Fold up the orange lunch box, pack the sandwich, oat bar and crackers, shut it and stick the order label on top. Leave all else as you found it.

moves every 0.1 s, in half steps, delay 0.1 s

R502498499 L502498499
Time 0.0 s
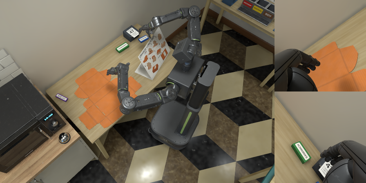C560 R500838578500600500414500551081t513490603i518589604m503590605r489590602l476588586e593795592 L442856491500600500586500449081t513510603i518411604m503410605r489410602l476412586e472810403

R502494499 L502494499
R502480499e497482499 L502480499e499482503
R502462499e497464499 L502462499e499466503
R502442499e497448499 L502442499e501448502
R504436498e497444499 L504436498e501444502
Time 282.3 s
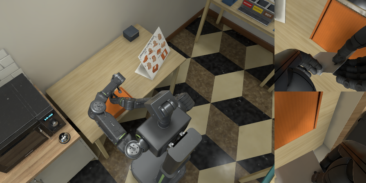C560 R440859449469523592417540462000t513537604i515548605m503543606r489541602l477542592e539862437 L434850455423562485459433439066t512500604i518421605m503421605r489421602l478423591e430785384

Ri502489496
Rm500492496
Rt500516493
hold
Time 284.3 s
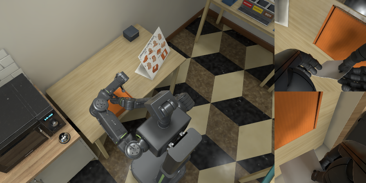C560 R440859449469523592417540462000t515539604i516548605m504543606r489541602l477542592e539862437 L440847456423562485459433439066t512500604i518421605m503421605r489421602l478423591e434781386

L514492501
L514492501
L513490503
L513490503
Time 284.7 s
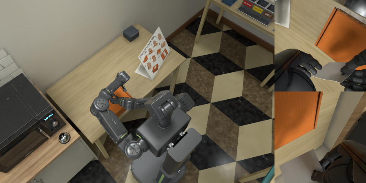C560 R440859449469523592417540462000t515539604i516548605m504543606r489541602l477542592e539862437 L442846456423562485459433439066t512500604i518421605m503421605r489421602l478423591e435780387

L512490504e514490509
L510490503e512490507
Le511490506
hold
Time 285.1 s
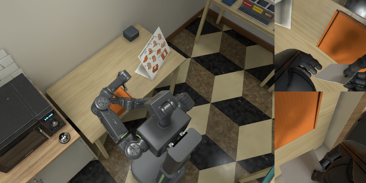C560 R440859449469523592417540462000t515539604i516548605m504543606r489541602l477542592e539862437 L444845457423562484459433439066t512500604i518421605m503421605r489421602l478423591e436779388

hold
hold
L495464493504494483500
L487432487509490466500t500496500i500504500m500503500r500503500l499503501
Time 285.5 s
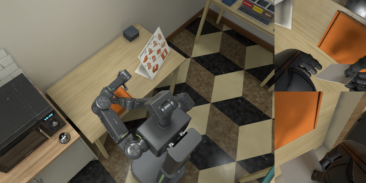C560 R440859449469523592417540462000t515539604i516548605m504543606r489541602l477542592e539862437 L444844457423562485459433439066t512500604i518421605m503421605r489421602l478423591e437778388

L469422475512486453500t500491500i500509500m500508500r500509500l499505501
R501498496499502502500 L450436460513484449500t500494500i500502500m500505500r500506500l499502500
R503498497491504511500 L422460437513484449500t501491500i500504500r500506500l499502499e410510396
R507498498481508523500 L403482419513484449500t500498500i500503500m500502500r500502500l499497499e405524376
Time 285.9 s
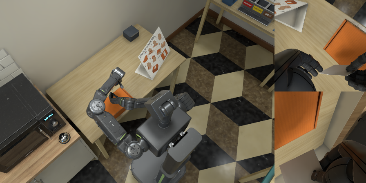C560 R441859449469523592416540462000t515539604i516548605m504543606r489541602l477542592e539862437 L441835455438577484450445433054t512494604i518427605m503427605r490428602l478429593e429776379

R510500500476510532500 L398514412513484452500t500495500i500505500m500505500r500505500l500501499
R513500500473512537500t497515493m500492495 L406544416511486455500i500505500l500502499
R514500501471512539500 L418580426510486459500t500496500i500502500m500501500
R513500503471512539500 L432606437509488461500t501486498i500508499m500503499
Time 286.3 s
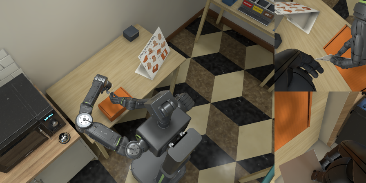C560 R441859449470529591410523463000t515539604i516548605m504543606r489541602l477542592e542865435 L427836442462591486444465425045t512489604i518431605m503431605r490432602l477430592e414781360

R515502504471514539500 L453624457510486459500t500496500i500503500m500502500e471594440
R513502503471514539500 L473630473510486459500t500503500i500500501e485592462
R514502501471514539500e529514474 L491634485511486458500i500497501e495596478
R516502503471512539500e529510487 L502632494510486459500i500498500e503600487
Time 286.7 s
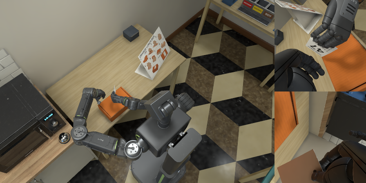C560 R443860450469537587405498467000t515539604i516548605m504542605r489541602l477542592e547868429 L419854434485598489443482420036t513483604i518435605m503433605r490433602l477431591e408795349

R516502503471512539500e529508483 L505598497510490469500e505576494
R515506504471512539500e528512471 Le506546499
R516508503471512539500e527512470
R514508501471512539500e524510473 L504504498
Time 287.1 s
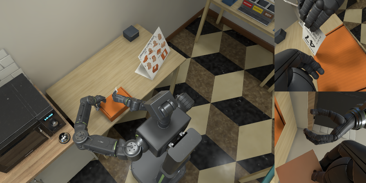C560 R445861450466544583407474476000t515539604i516548605m504542605r489541602l477542592e552870426 L419871434504600494446497416042t513487604i518433605m503433605r490433602l477431591e409808347

R514510501471512539500e524510470
R515512504471514539500e521508471
R515512504471514539500e520508472
R516512503471514539500e519506477
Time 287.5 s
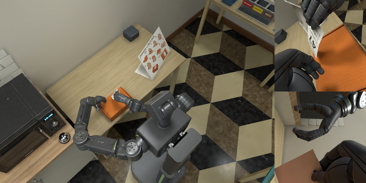C560 R447863450462550578413452489000t515539604i516548605m504542605r489541602l477542592e556872421 L419872434504600495446498416042t513488604i518433605m503433605r490433602l477431591e409809347

R514514501471512539500e519506480
R514514501473512537500e515504481
R512510502480508528500e510502488
R507504501
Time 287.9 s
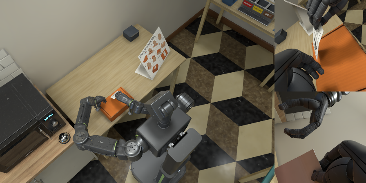C560 R449865451457553573425434503000t515539604i516548605m504542605r489541602l477542592e559873418 L419872434504600494446498416042t513488604i518433605m503433605r490433602l477431591e409809347

hold
hold
hold
hold
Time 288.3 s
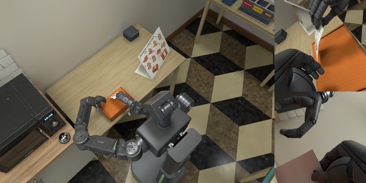C560 R449866451454554571430429508000t515539604i516548605m504542605r489541602l477542592e560873417 L419872434504600494446498416042t513488604i518433605m503433605r490433602l477431591e409809347

hold
Rt496515493m500493496
L504498501
hold
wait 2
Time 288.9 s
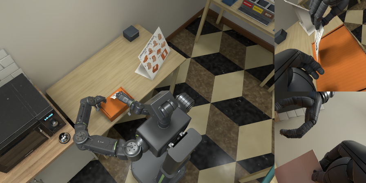C560 R449866451454554571430429508000t514539604i516548605m503542605r489541602l477542592e560873417 L419872434504600494446498416042t513488604i518433605m503433605r490433602l477431591e409809347

hold
R497508503e494498508
R493516505e493496515
R495530506e496496520
R497538503e500498513 L507500503
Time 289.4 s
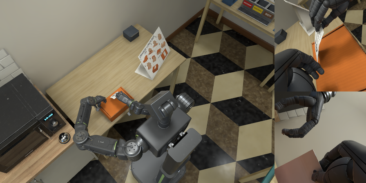C560 R448868451454554571430429508000t514539604i516548605m503542605r489541602l477542592e560872418 L419871434504600494446498416042t513488604i518433605m503433605r490433602l477431591e409809347

R507540495e507500501 L533506526
R513538487e513502490 L561516555
R519538482e518502484 L580528573
R521540481e521502481 L585540579
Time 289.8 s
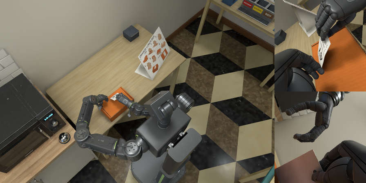C560 R449873450454554571430429508000t514539604i516548605m503542605r489541602l477542592e561872418 L424873439505600494446498416042t513488604i518433605m503433605r490433602l477431591e410809350

R521542481502498504500 L577560570500500500500
R521544481505496507500e521504474 L564578554
R518546481507496508500 L542572534
R518544481507496508500 L525554517
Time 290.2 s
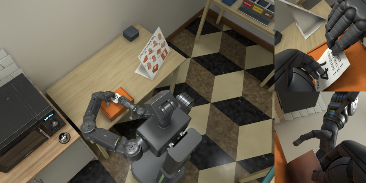C560 R452880448452552571431428507000t514539604i516548605m503542605r489541602l477542592e564873415 L436883450505600494446497416042t513488604i518433605m503433605r490433602l477431591e416814363

R511530486503496505500 L511536506
L504526501
R505506497
Lm500499501
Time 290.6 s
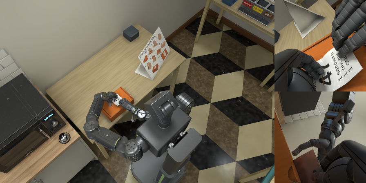C560 R454885446450549571433426504000t514539604i516548605m503542605r489541602l477542592e567873413 L438888452505600495446498416041t513488604i518433605m503435604r490433602l477431591e419819366

Ri500488496 L498510496
Rt497518491i500487495m501492495 Lm500497502
Rt497520490i501486494m501491495
Rt498521489i501486494 L499510494
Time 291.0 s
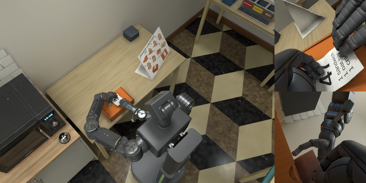C560 R454885446450549571433426504000t514539604i515548605m503542605r489541602l477542592e567873413 L438888452505600495446499416041t513488604i518433605m504435604r490433602l477431591e419819366

R500498500498502499500t498511495i500493497m501495497 Lm500496502
R500496500497504495500t499500500i499500500m500501500 Lm500496503
R498494499493506492500t500499500i499501500m500502500r500501500l500501500 Lm500495503
R500494500492508488500t499498500i500502500m500502500r500502500l500502500
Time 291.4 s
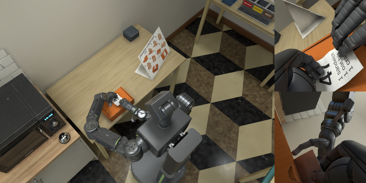C560 R454885446452551571432427506000t515538604i516549605m503543605r489541602l477542592e566873412 L438888452505600496446499416041t513488604i518433605m504435604r490433602l477431591e419819366

R500496500492508488500t499498500i500502500m500502500r500503500l500503500e488502496 Lm500495503
R500494500490508487500t499497500i500503500m500503500r500504500l500504500e488500506
R501494498492508488500t498487500i500508500m500510500r500512500l500513500 Lm500494503
R501494498490508487500t497482499i501510500m500512500e487498516
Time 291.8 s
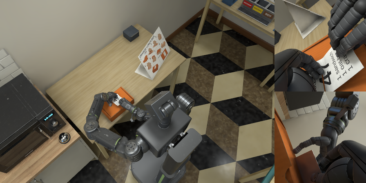C560 R454884446458557571428432512000t515536604i515552605m503546605r489544602l477545592e565873411 L438888452505600496446499416041t513488604i518433605m504435604r490433602l477431591e419819366

R501496498492506491500t496481499i502507500
R503496497495504493500t496486499i502501500r500506500l500506500 Lm499494504
R503498497t496490499i501497500 Lm498493504
R504498495t496492500l500502500
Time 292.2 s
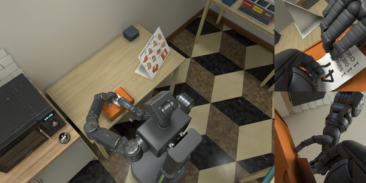C560 R453884446463561570425436517025t514520603i517559605m503557605r489556602l477558592e563873413 L438888452505600496446499416041t513488604i518433605m505435605r490433602l477431591e419819366

Rt496494500
Rt496496500 Lm498492503
Rt499502501 Lm498492503
Rt502507501
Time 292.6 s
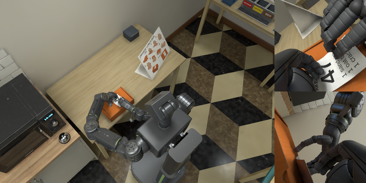C560 R454884445463562570425436517030t510514603i517557605m503557605r489557602l477559592e563873413 L438888451505600496446499416041t513488604i518433605m504434605r490433602l477431591e419819366

R497502503
R497502503t502505500 Lm498492502
Lm498491502
hold
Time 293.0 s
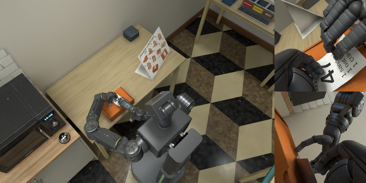C560 R454884446463562570425436517023t512521604i517557605m503557605r489557602l477559592e563873413 L438888451505600496446499416041t513488604i518433605m503434605r490433602l477431591e419819366

hold
hold
R504500498
R507500495498500499500
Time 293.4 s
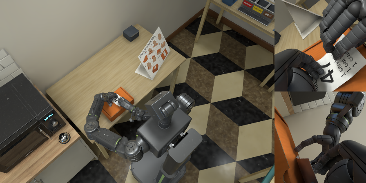C560 R454884446463562570425436517023t513522604i517557605m503557605r489557602l477559592e563873413 L438888451505600496446499416042t513488604i518433605m503434605r490433602l477431591e419819366

R509500492 Lm498491503
R510500490
R512500489
R512498489
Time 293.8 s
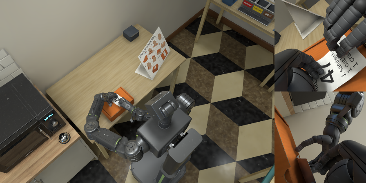C560 R455884444464562569425437517023t513522604i517557605m503557605r489557602l477559592e564873412 L438888451505600496446499416042t513488604i518433605m503434605r490433602l477431591e419819366

R512500489498502499500
R512500489 Lm499491503
R510500490
Lm499490503
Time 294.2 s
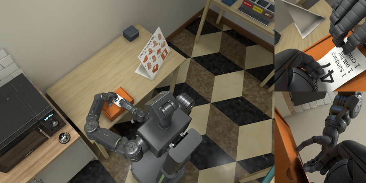C560 R457884443464563569424437518023t513522604i517557605m503557605r489557602l477559592e566873411 L438888451505600496446499416042t513488604i518433605m503434605r490433602l477431591e419819366

hold
R501500498
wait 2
R504500498499500502500t500499500r500499500l500499500
R518502484487504513500t500501500
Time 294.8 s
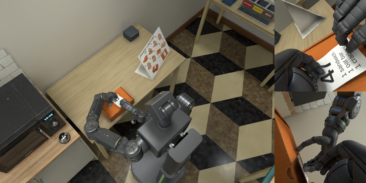C560 R457884442465563569424437518023t513522604i517557605m503557605r489557602l477559592e566873410 L438888451505600496446499416042t513488604i518433605m503434605r490433602l477431591e419819366

R535502469473508527500t501510498i500495499m501497499 L500510500496496502500t500497500i500503500m499498502r500503500l500504500
R544506458461512538500t500501500i501500500m501500500e548496454 L511502506493484502500t500492500i500508500m500507501r500508500l500510500
R547508458456512542500t501509498i500495499m500497499 L521492515493468502500t500488500i500512500m500512500r500512500l500513500
R538516466457512540500t500496501i500502500m500501500 L527490524490452502500t500497500i500501500m500501500r500505500l500504500
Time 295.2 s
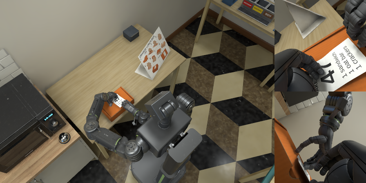C560 R461884438460566563432432528016t513527603i518554605m504555605r489556602l477558592e571873406 L438888452505600495448499415037t513485604i518436605m504435605r490436602l477435591e419819366

R529526474464510535500t500505499i500497500m500499500 L528490533492444501500t501489498i500505499m500503499r500504500l500503500e511446540
R517556485475508524500t499495502i500502501m500501501 L524490540493438502500t502480494i500510497m500505498r500503500l500502500e521446550
R507582495 L516494544493440502500t503475491i499515496m500509498e530456558
R498578506495502506500 L511500534496454502500t499505502i500500501m500503501e526476541
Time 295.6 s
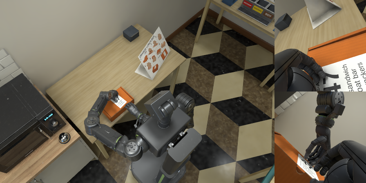C560 R466889433450569552448428546014t513528603i518553605m504555605r489556602l477558592e576872400 L442887456505600492473494404015t513471602i518445604m503442605r490444602l477442591e420812371

R492556509t500498500i500501500 L506508521t499509504i500496502m500499501e518494525
R491534511 L502512507m500498501e510506510
R491522508 L505514497t499506502m500501501e505510504
R493512505 L518512481m500501500e498498499
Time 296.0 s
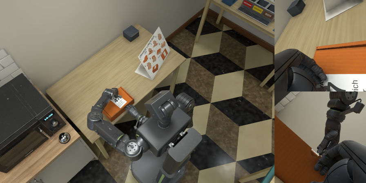C560 R465899434448569550451428548020t512523605i518555605m503556605r489556602l477558592e574873402 L443888461506599491492492401012t513471603i517447605m503445605r490446602l477444591e423809377

L534510461m500501501
L547510448
L554508440i500499501
L558510439m500498502
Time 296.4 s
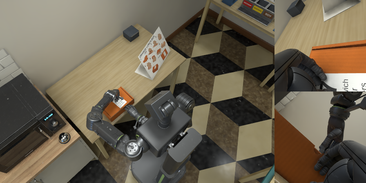C560 R464901435448569550451428548020t512523604i518555605m503556605r489556602l477558592e573873402 L447888457506600492493492401014t512475605i517447605m503448604r490446602l477444591e422807375

L558510439m500497502
L556510437
L551506441i501499500m500497502e488510480
L520494460m500497502
